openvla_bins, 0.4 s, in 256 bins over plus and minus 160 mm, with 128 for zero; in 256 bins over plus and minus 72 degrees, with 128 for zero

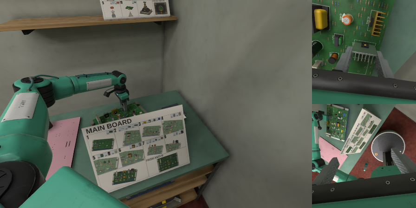R 118 -241 199, -13 65 75, 86 45 -24, 110. L -213 13 899, -1 76 65, -59 -53 61, 47. Base. Camera 1445, 0 -76 -65

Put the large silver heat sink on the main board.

128 128 128 128 128 128 255 128 129 129 128 128 128 85 128 128 128
